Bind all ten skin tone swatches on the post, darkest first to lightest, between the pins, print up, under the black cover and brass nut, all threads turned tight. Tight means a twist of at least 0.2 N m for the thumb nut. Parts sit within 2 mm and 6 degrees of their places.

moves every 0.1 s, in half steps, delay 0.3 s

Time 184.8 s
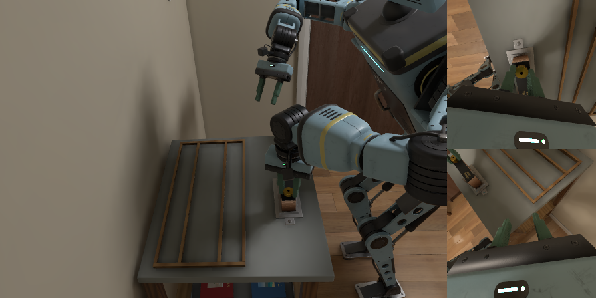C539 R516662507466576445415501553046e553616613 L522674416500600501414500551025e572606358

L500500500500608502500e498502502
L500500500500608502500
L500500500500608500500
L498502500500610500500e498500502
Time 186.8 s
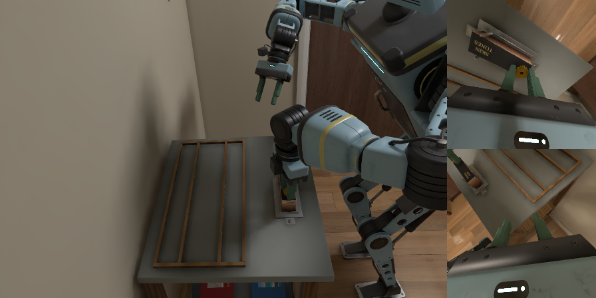C539 R516662507466576445415501553046e553616613 L522674416499600500514500401025e572608358

L500500500500542500500
hold
hold
L500500500500500500510
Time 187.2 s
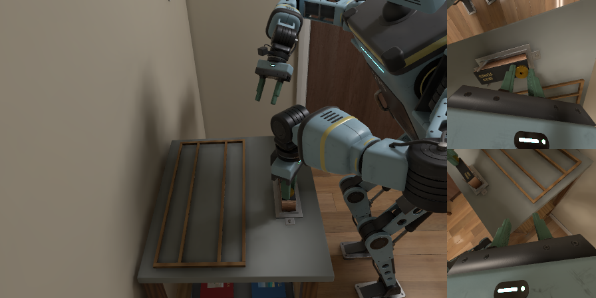C539 R516662507466576445415501553046e553616613 L522674416499600500444500417025e572609358

L500500500500500500509
hold
hold
L500500500500492500500
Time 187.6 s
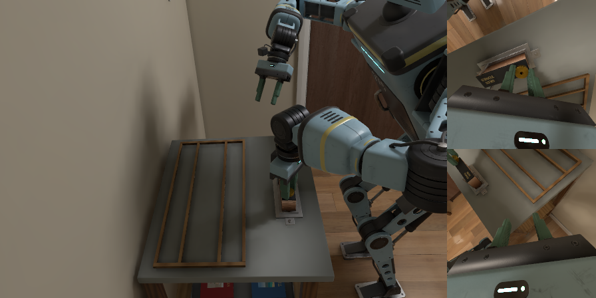C539 R516662507466576445415501553046e553616613 L522674416499600500439500420027e572609358

L500500500500456500500
L500500500500416500500e498496504
L500500500500396500500
L500500500500392500500e500494502
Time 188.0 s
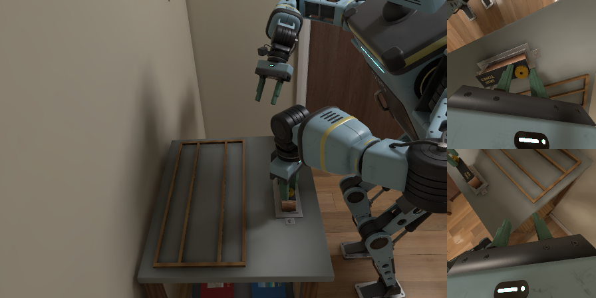C539 R516662507466576445415501553046e553616613 L522674416499600500441500419034e572609358

L502500500500390500500
L502498500500392500500
L500500498500392500500e500498500
L500500500500392500500
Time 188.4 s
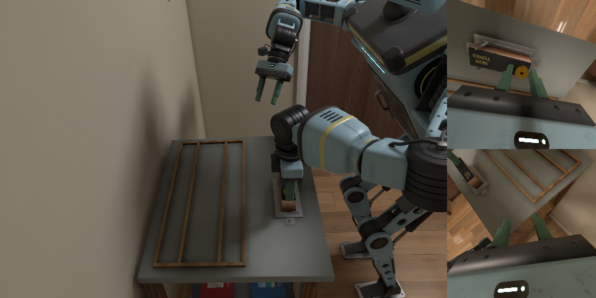C539 R516662507466576445415501553046e553616613 L522675416500600500508500400034e572608358

L500500500500390500500e500492502
L500502500500390500500
L500500500500392500500
L500498500500392500500
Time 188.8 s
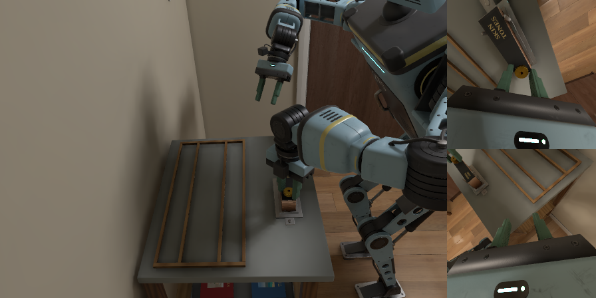C539 R516662507466576445415501553046e553616613 L522674416500600499570500429034e571608358

L500500500500392500500e500496500
L500500500500392500500
L500500500500392500500
L502502500500392500500e500496502
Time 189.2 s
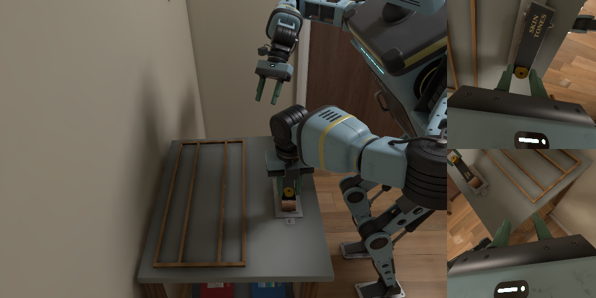C539 R516662507466576445415501553046e553616613 L522674416501600500599500512034e571608358

L500500500498390500500
L500498500498390500500
L500500500500392500500e502494500
L500500500500392502500
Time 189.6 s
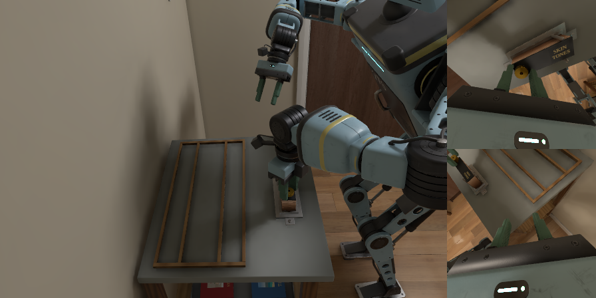C539 R516662507466576445415501553046e553616613 L522674416501600500560499580034e572607358

L500500500500392500500
L500500500500392500500
L500500500500392500500e500492502
L500500500498390500500
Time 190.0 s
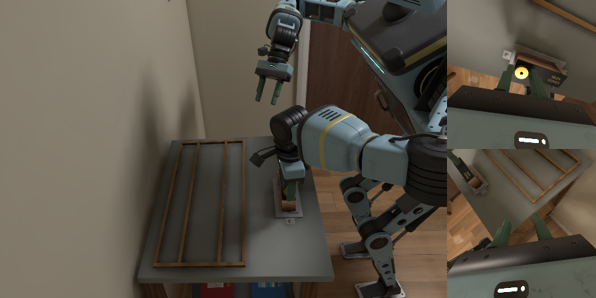C539 R516662507466576445415501553046e553616613 L522674416500600500484500599034e572606358

L500500500498392500500
L500500500500392500500
L500500500500392500500e500498500
L500500500500398500500
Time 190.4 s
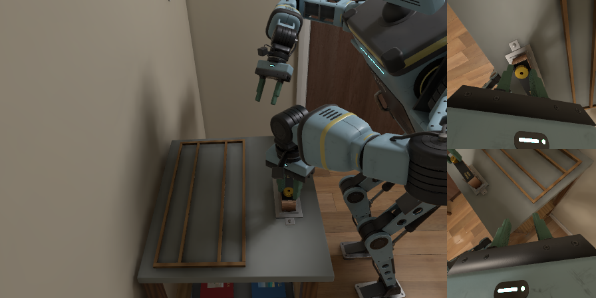C539 R516662507466576445415501553046e553616613 L522674416500600500417500556034e572605359

L498500500500436500500
hold
hold
L500500500500500500500
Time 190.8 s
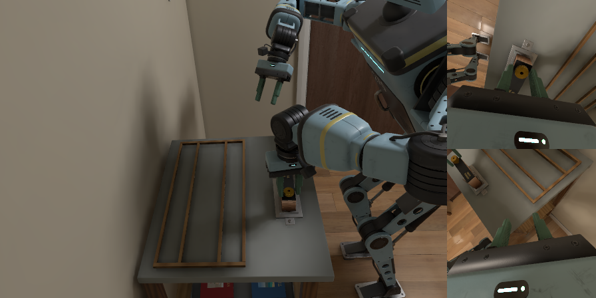C539 R516662507466576445415501553046e553616613 L522674416500600500402500481034e572605359

hold
hold
L500500500500500500466
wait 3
L500500500500524500500
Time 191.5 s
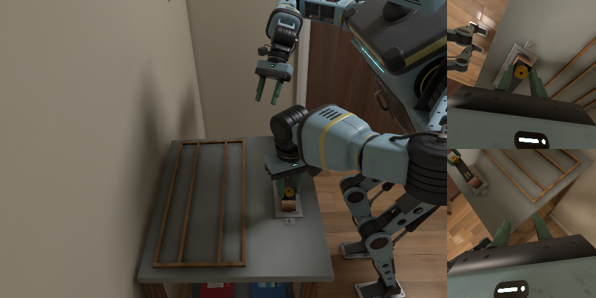C539 R516662507466576445415501553046e553616613 L522674416500600500404500471033e572605359

L500500500500568500500e500498500
L500500500500598500500
L500500500500606500500
L500500500500608500500e500502500
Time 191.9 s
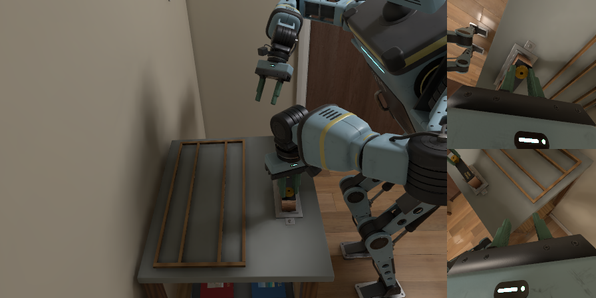C539 R516662507466576445415501553046e553616613 L522674416500600500403500477024e572606358

L500500500500608500500
L500500500500608500500e500500500
L500500500500608500500
L500500500500608500500
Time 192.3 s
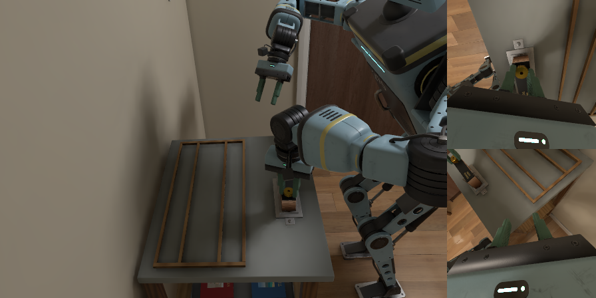C539 R516662507466576445415501553046e553616613 L522674416500600500414500551024e572606358

L500500500500608500500e498502502
L500500500500608500500
L500500500500610500500e498500502
L500500500500610500500
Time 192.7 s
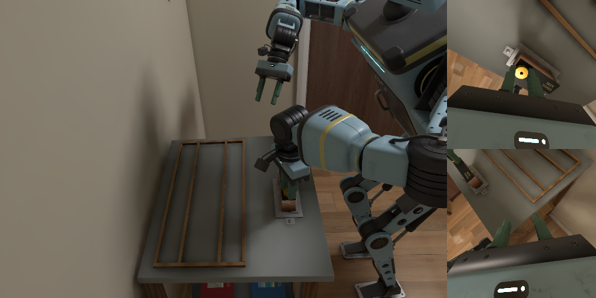C539 R516662507466576445415501553046e553616613 L522674416500600500477500597024e572607358

L500500500500608500500
L500500500500608500500e500500500
L500500500500608500500
L500500500500608500500
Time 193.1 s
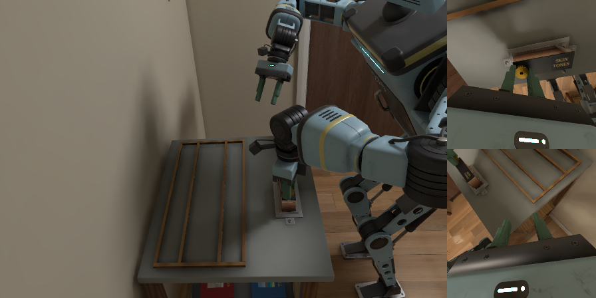C539 R516662507466576445415501553046e553616613 L522674416500600500554500584024e572607358

L500500500500608500500e500502500
L500500500500610500500
L500500500500610500500e500500500
L500500500500608500500
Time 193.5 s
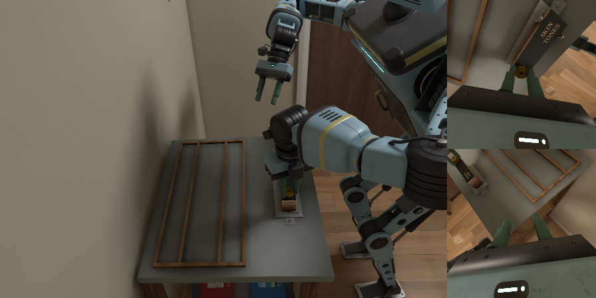C539 R516662507466576445415501553046e553616613 L522675416500600500598500519024e572608358

L500500500500608500500e500498502
L500500500500608498500
L500500500500608498500
L500500500500608500500e500504500
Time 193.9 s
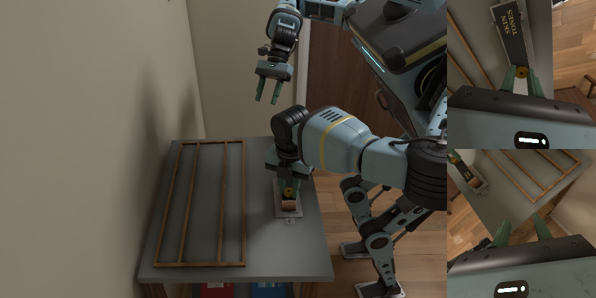C539 R516662507466576445415501553046e553616613 L522675416500600499581500442024e572608358

L500500500500610500500
L500500500500610500500e502496500
L500500500500608500500
L500500500500584500500
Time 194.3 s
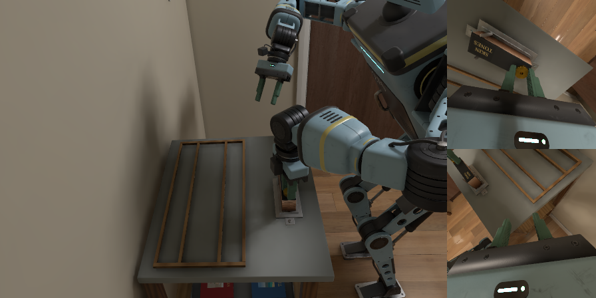C539 R516662507466576445415501553046e553616613 L522675416500600500515500401024e572609358

L500500500500542500500
hold
hold
L500500500500500500510
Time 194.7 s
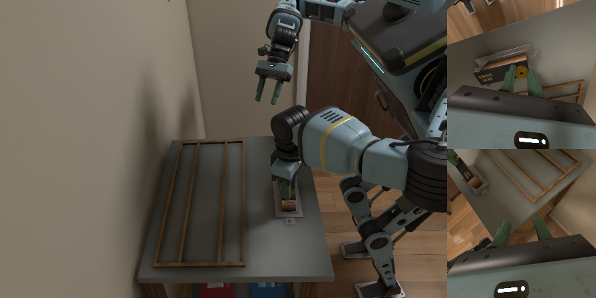C539 R516662507466576445415501553046e553616613 L522675416499600500444500417024e572609358

hold
hold
hold
L500500500500492500500
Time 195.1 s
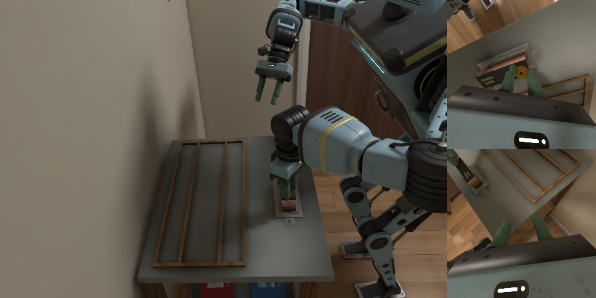C539 R516662507466576445415501553046e553616613 L522675416499600500440500420031e572609358

L500500500500454500500
L500500500500414500500e500498500
L500500500500396500500
L500500500500392500500e500494502
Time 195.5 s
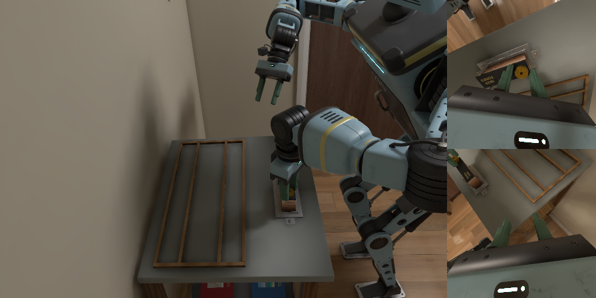C539 R516662507466576445415501553046e553616613 L522675416499600500441500419034e572609358

L500500500500392500500
L500498500500392500500
L502500500500392500500e500494502
L500500500500392500500
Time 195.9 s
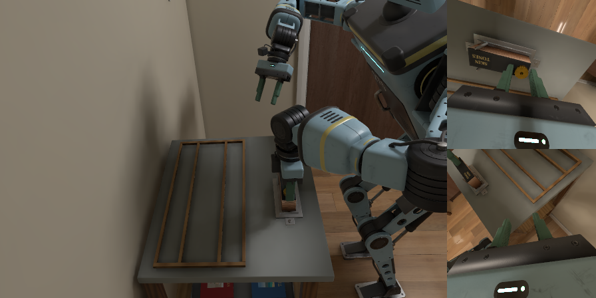C539 R516662507466576445415501553046e553616613 L522675416500600500508500400034e572608358

L500500500500392500500
L500500500500392500500
L500500498500392500500e502492500
L500500500500392500500
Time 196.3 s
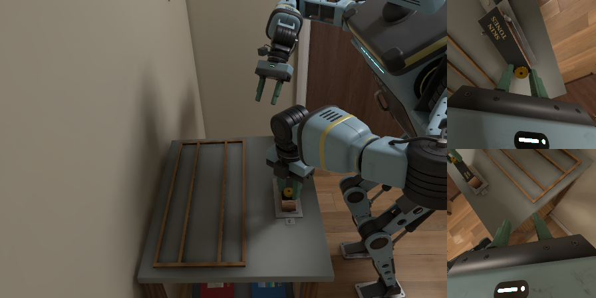C539 R516662507466576445415501553046e553616613 L522675416500600499571500429034e571608358

L500500500500390500500
L500502500500390500500
L500500500500392500500e500498500
L500500500498392500500
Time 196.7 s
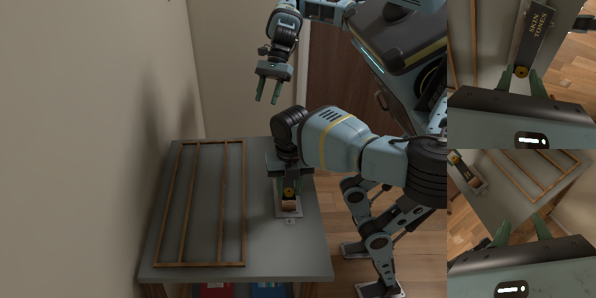C539 R516662507466576445415501553046e553616613 L522674416500600500599500512034e571607358

L500500500498392500500e500492502
L500502500500392500500
L500498500500392502500
L500496500500392500500e500496500
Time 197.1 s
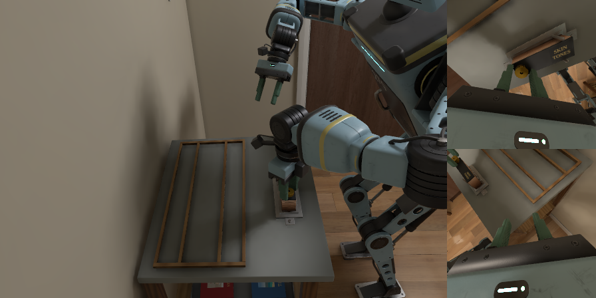C539 R516662507466576445415501553046e553615613 L522674416501600500559500580034e571607358

L500500500500392500500
L498500500500392500500e500492502
L502504500500392500500
L500498500498392500500
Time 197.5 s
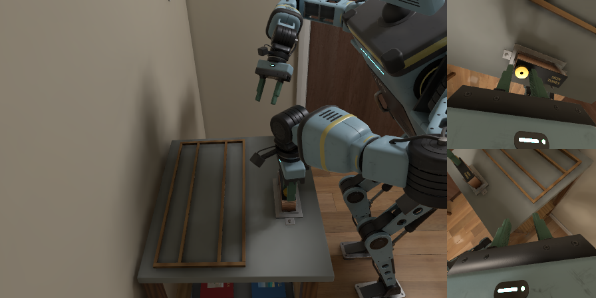C539 R516662507466576445415501553046e553616613 L523675416500600500493500600034e572607358

L500498500500392500500
L500502500500392500500e500492502
L500502500500392500500
L500498500500400500500
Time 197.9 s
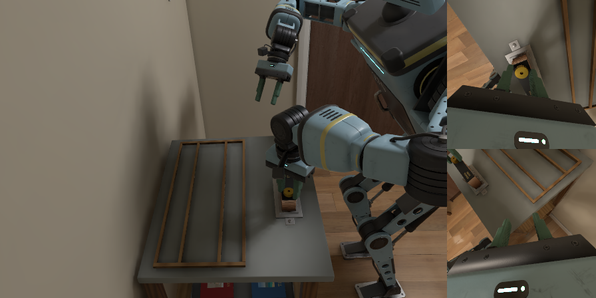C539 R516662507466576444415501553046e553616613 L522674416500600500417500556034e572606358

L500498500500436500500
L500502500500476500500
hold
hold
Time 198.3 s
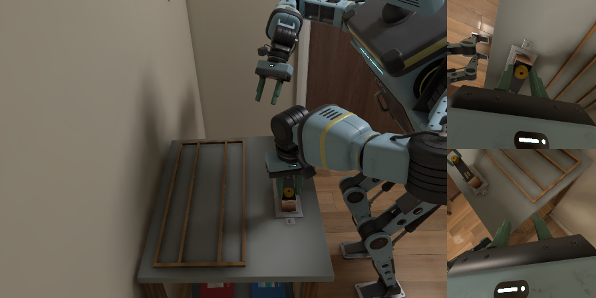C539 R516662507466576445415501553046e553617613 L522674416499600500402500481034e572605358

hold
L500500500500500500466
hold
hold
hold
